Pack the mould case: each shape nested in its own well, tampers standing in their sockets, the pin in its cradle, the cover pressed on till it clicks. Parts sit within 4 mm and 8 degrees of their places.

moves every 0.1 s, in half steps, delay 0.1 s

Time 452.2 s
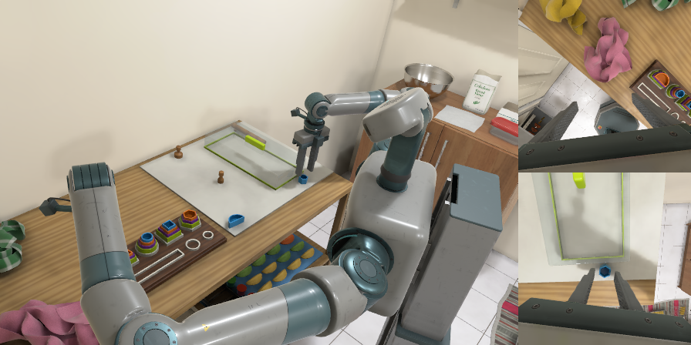C535 R568745603500600500579500561046e651676619 L440704424501600500488500599128e478652349

R503528500
R503522500
R501514499
R501508499
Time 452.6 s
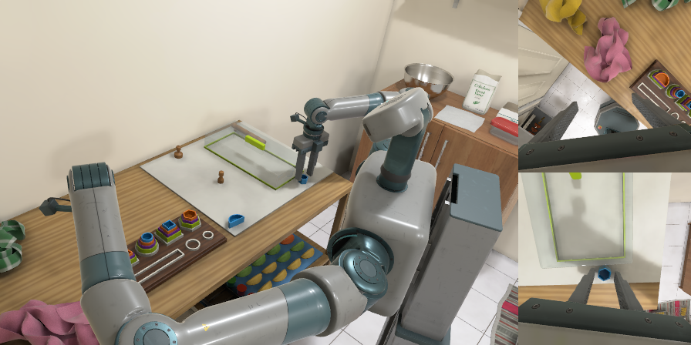C535 R568750603500600500579500561046e651676619 L440704424501600500488500599128e478652349

R501504499
hold
hold
R501498499500500500460
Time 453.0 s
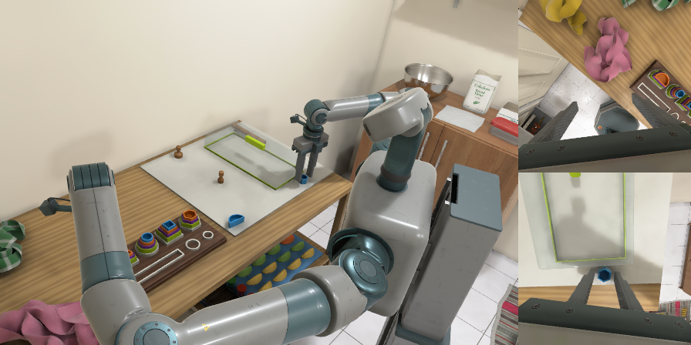C535 R568751603500600500579500561046e651676619 L440704424501600500488500599128e478652349

R501498499500500500460
R501498499500500500471
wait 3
R501472499e499506499
R501442499e501506499
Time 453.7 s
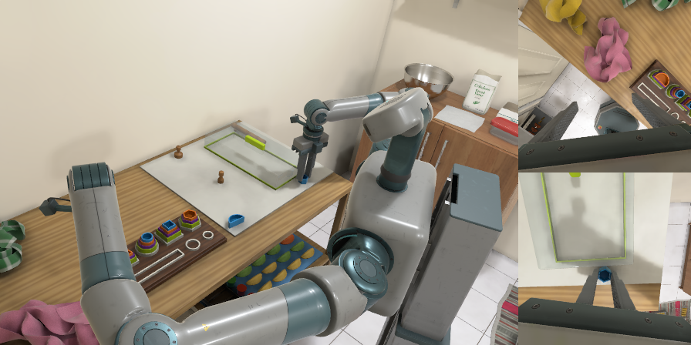C535 R568751603500600500579500561029e651676619 L440704424501600500488500599128e478652349

R501410499
R500396497
R495404491500498500500
R482420484499494499500
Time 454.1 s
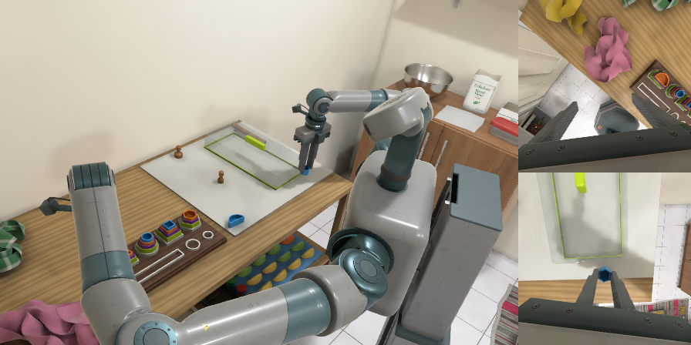C535 R568739603499600500579500561029e652676619 L440704424501600500488500599128e478652349

R458444465499488499500
R434462447499482499500
R413476428500480500500
R402484420500480500500e355456533
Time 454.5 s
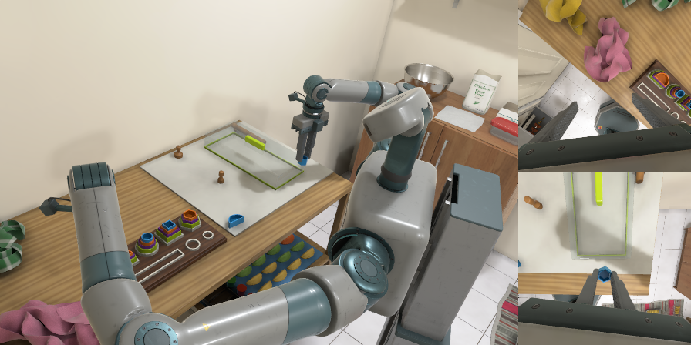C535 R562728598500600500576500566029e642673623 L440704424501600500488500599128e478652349

R395490415500480500500
R393492414499480501500
R395496412499478501500
R396500414499478501500
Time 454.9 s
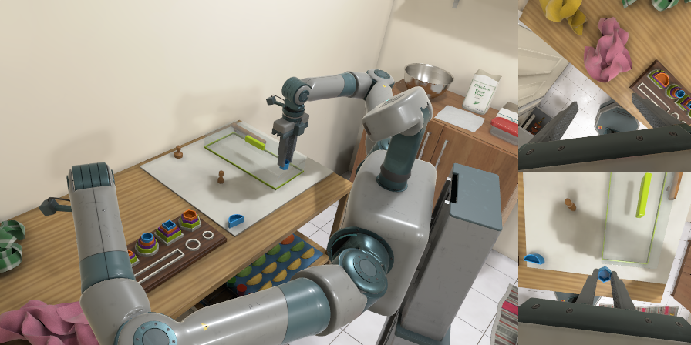C535 R544726585501600500567499574029e616665628 L440704424501600500488500599128e478652349

R395502415500478503500e341472483
R395502415500480503500e346472475
R393502414500480503500
R395504412499480501500
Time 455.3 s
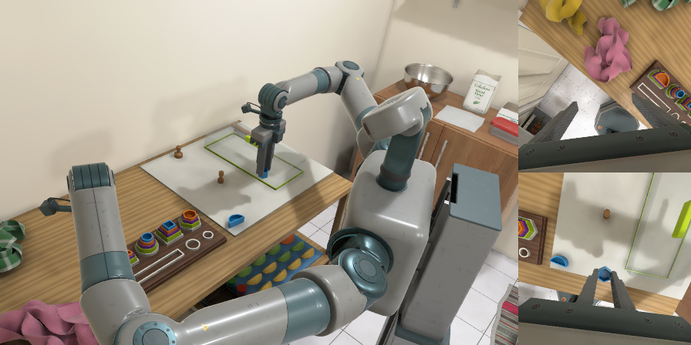C535 R526726570501600501557499582029e589660626 L440704424501600500488500599128e478652349

R393506414499480501500
R395506415499480501500
R396506417500478503500e372494437
R396508417500478503500e377498432
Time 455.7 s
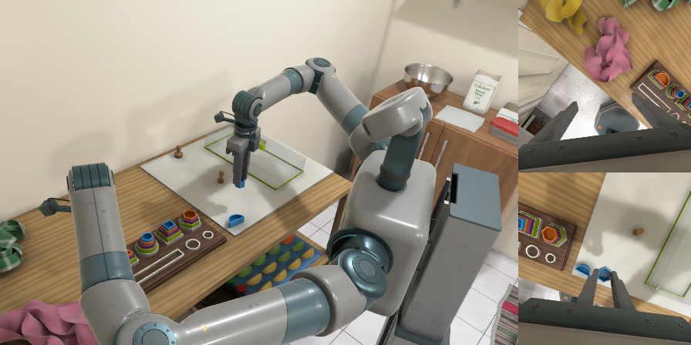C535 R507727556501600500547499588029e564658618 L440704423501600500488500599128e478652349

R395510415500478503500e383498426
R396512417500480503500
R400516421500480503500
R407520428500480503500
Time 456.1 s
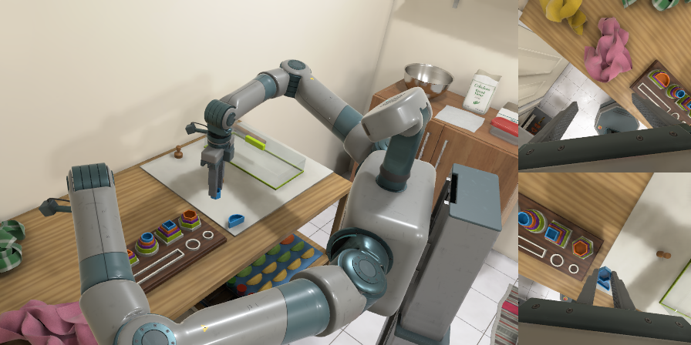C535 R489729541501600500535499594029e543657606 L440704423501600500488500599128e478652349

R428526444499482501500
R452528461499486501500
R475522480
R490510493500496503500
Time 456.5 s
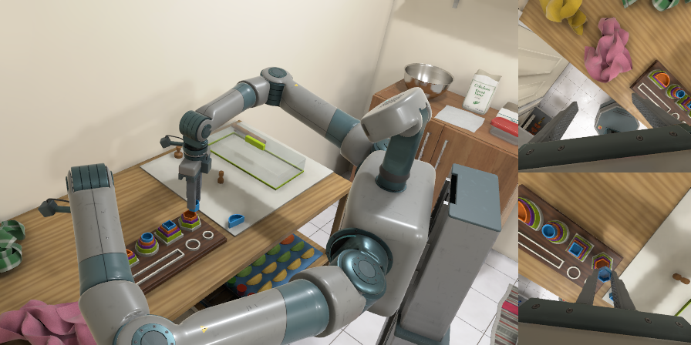C535 R475733531501600500525500597029e530661595 L440704423501600500488500599128e478652349

hold
hold
hold
hold
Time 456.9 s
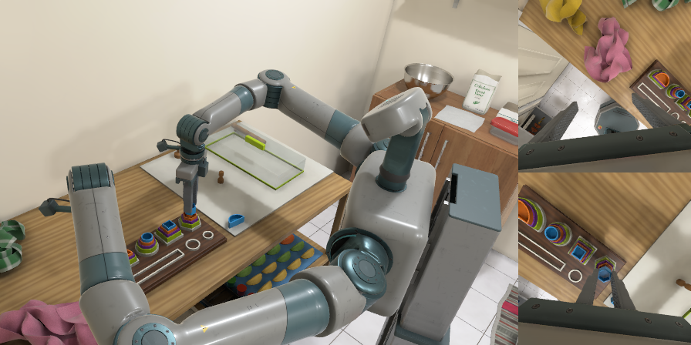C535 R474735529500600500523500597029e529662594 L440704423501600500488500599128e478652349

hold
R503498503
R504498504
hold
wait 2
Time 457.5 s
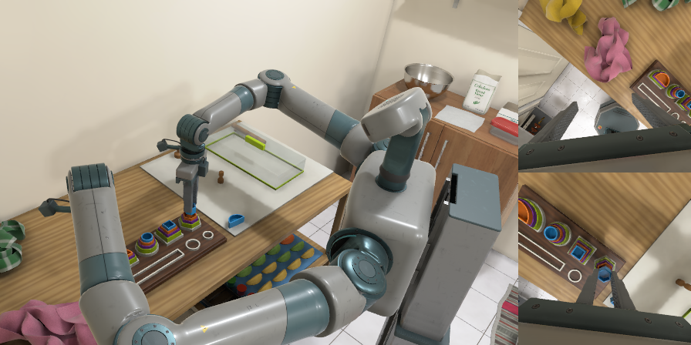C535 R474735530500600500523500597029e529662594 L440704423501600500488500599128e478652349

R501502501
R501506501
R501512501
R503514500
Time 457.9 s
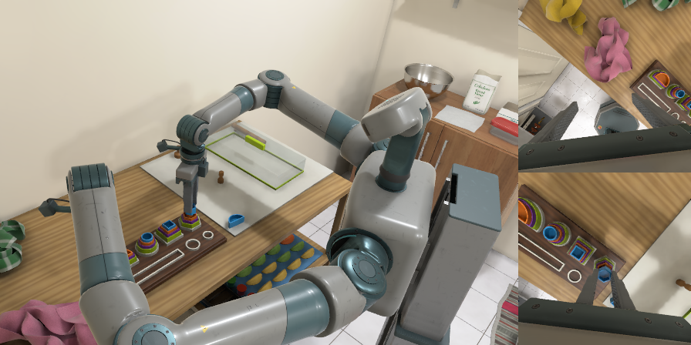C535 R474735530500600500523500597029e529662594 L440704423501600500488500599128e478652349

R503516500
R503516500
R503518503
R503518503
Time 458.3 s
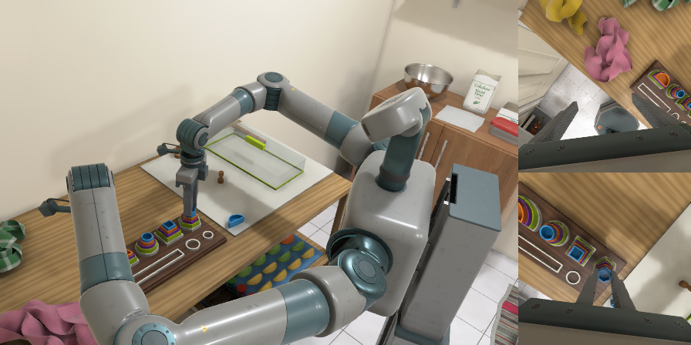C535 R474738530500600500523500597029e529664594 L440704423501600500488500599128e478652349

R501514501
R503510500
hold
hold
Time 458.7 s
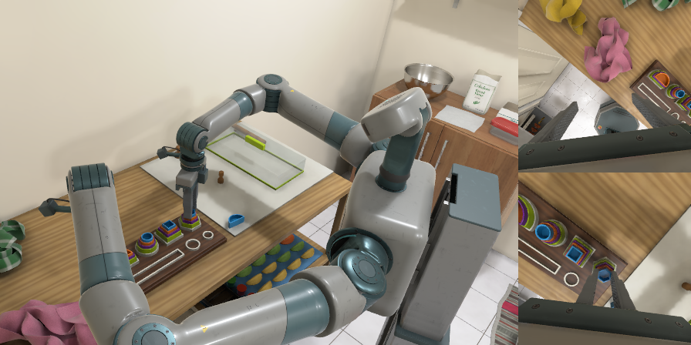C535 R474741530500600500523500597029e529665594 L440704423501600500488500599128e478652349

hold
R503502500500500500510
R503502500500500500509
hold
R501498501
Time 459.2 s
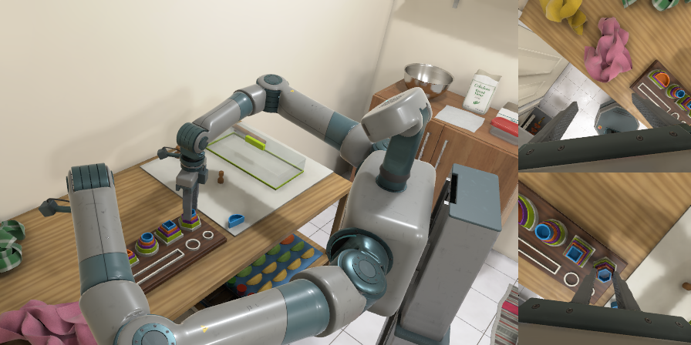C535 R474741530500600500523500597038e529666594 L440704423501600500488500599128e478652349

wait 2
R503476503e500480497
R506456503500502500500e504474502
R518448505500514500500e511470509
R537458507500528500536e519478517
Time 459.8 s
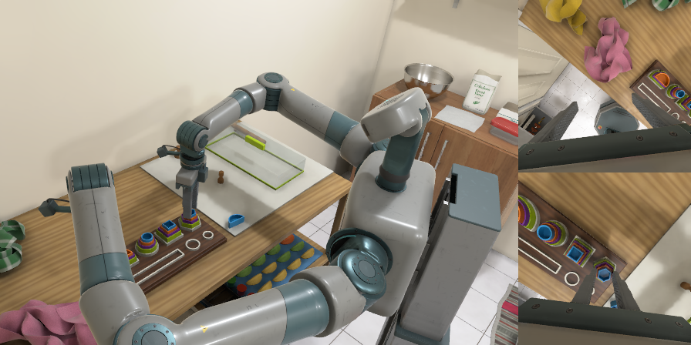C535 R474738530500600500524500597038e529663594 L440704423501600500488500599128e478652349

R563478512500538500500e533486532
R587500516500542500500e544492541
R604516523500544500500
R611528524499544499500
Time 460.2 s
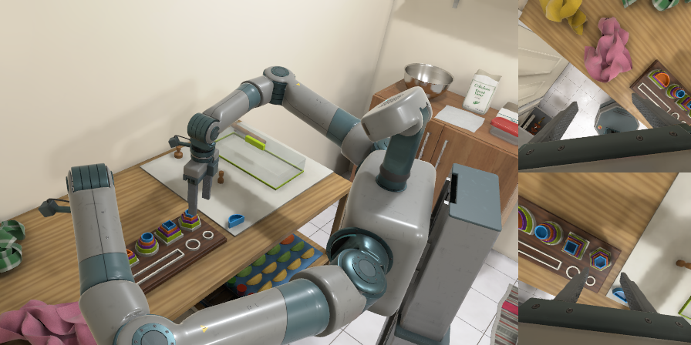C535 R482734532499600500542500591074e534660599 L440704423501600500488500599128e478652349

R613534523499544499500
R606536521499544499500
R589532518499544499500
R568524513499542499500
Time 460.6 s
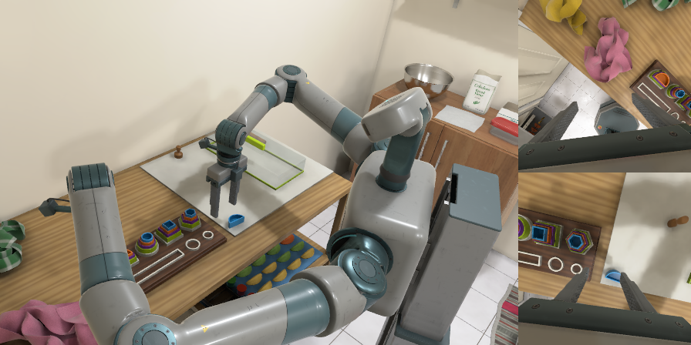C535 R501739535499600500564500577074e545662608 L440704423501600500488500599128e478652349

R542516507499530499500
hold
hold
hold
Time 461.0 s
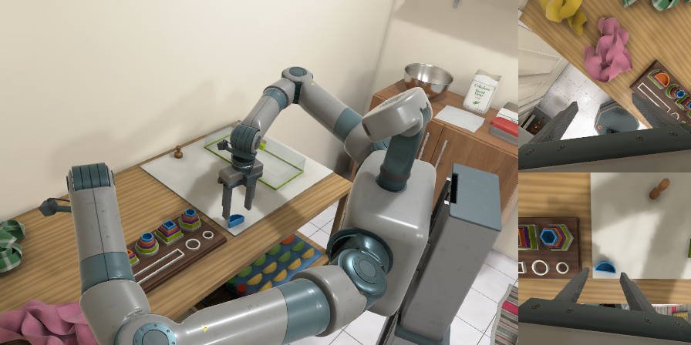C535 R509743537499600500578501563074e550664611 L440704423501600500488500599128e478652349

hold
R504508502
R504520504
R504530504500498500500
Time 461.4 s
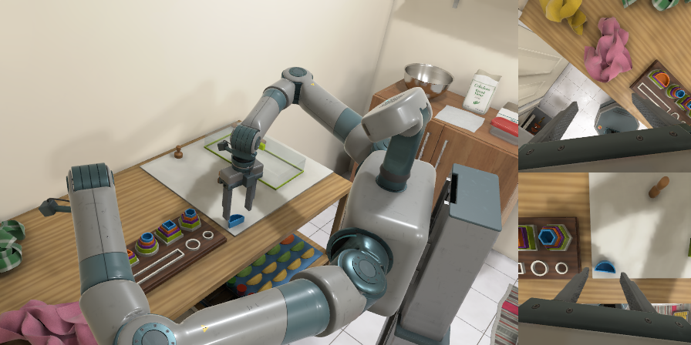C535 R509743537500600500578500563074e550665611 L440704423501600500488500599128e478652349

R503532503
R503528500
R503522500
R503516500
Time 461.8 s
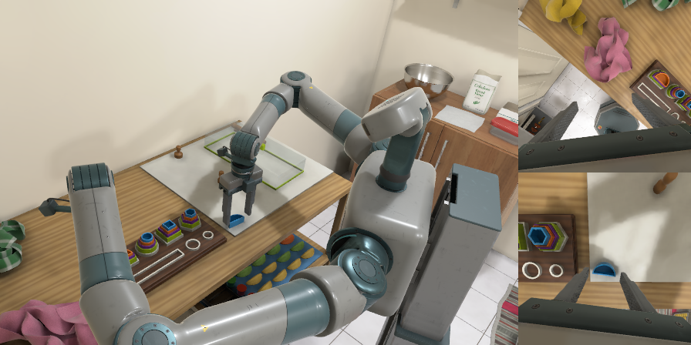C535 R510749537500600500577500564074e550668611 L440704423501600500488500599128e478652349

R503510500
hold
hold
hold
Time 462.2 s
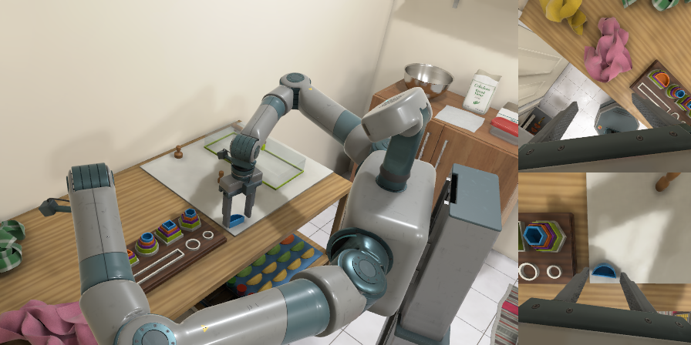C535 R510751537500600500577500564074e549670612 L440704423501600500488500599128e478652349

R501500501500500500460
R501500501500500500460
R501500501500500500460
R503500500500500500490
R503500500500500500490
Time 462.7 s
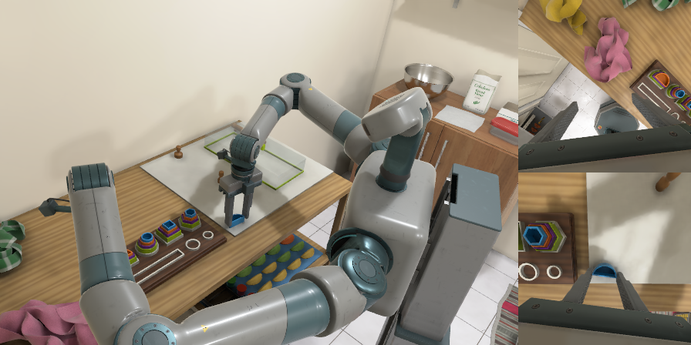C535 R510751538500600500577500564057e550670612 L440704423501600500488500599128e478652349

R503500500500500500490
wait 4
R499472499e496478496
R493444493e490460490
R471422478500498500500
R449418460500496500500
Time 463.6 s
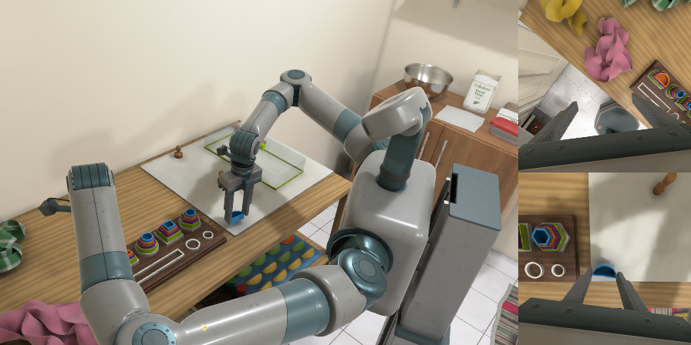C535 R509745537500600500577500564057e549667611 L440704423501600500488500599128e478652349

R424428443500494500500
R407440428
R395456421501496501500
R392466418501496501500
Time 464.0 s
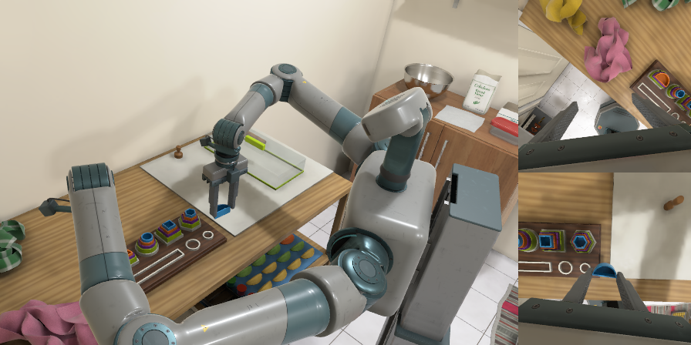C535 R496734527501600500575500566057e539659603 L440704423501600500488500599128e478652349

R390474416500494503500e415486404
R390480416
R388486416500496503500
R388490416500496503500
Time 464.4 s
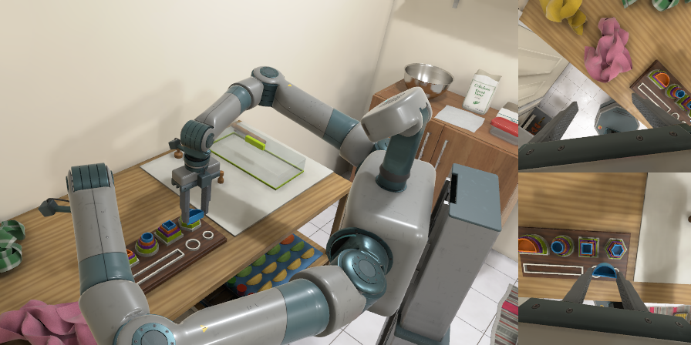C535 R476730513501600500574499568057e524656586 L440704423501600500488500599128e478652349

R388492416500494503500
R388494416
R386498418500494503500e444514374
R388502419e448514364
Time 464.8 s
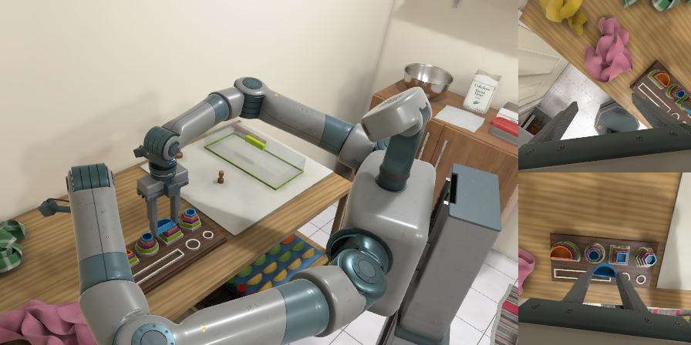C535 R457728498501600500572499570057e511658567 L440704423501600500488500599128e478652349

R392508421500496503500e457520362
R400516427500496506500e461524360
R422526444500496506500
R446534463501496504500
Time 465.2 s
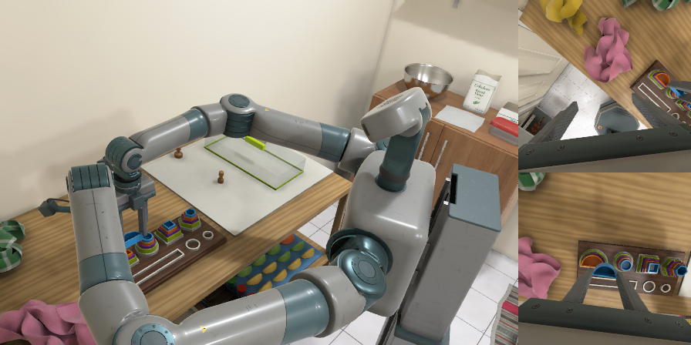C535 R438730485502600500570499572057e503660543 L440704423501600500488500599128e478652349

R472528482
hold
hold
hold
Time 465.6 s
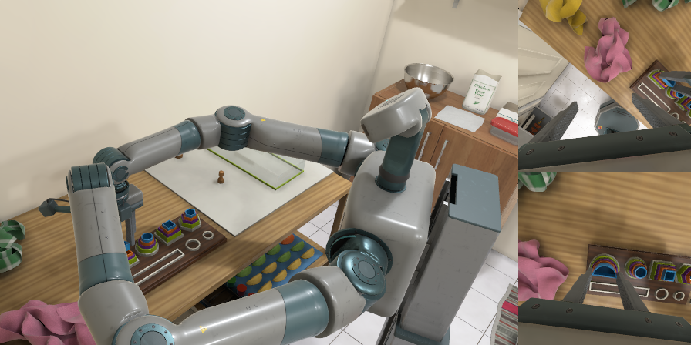C535 R433735481500600500569500573057e501664533 L440704423501600500488500599128e478652349

R503498503
hold
R504500502
R506502500
R506506500
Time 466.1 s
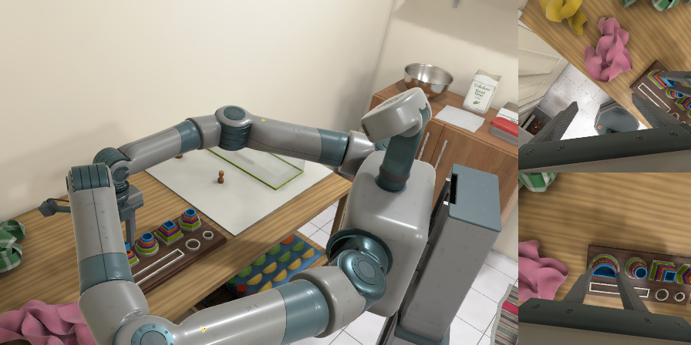C535 R433735481500600501569500573057e501664533 L440704423501600500488500599128e478652349

R504510502
R504514502
R503516500
R503516500
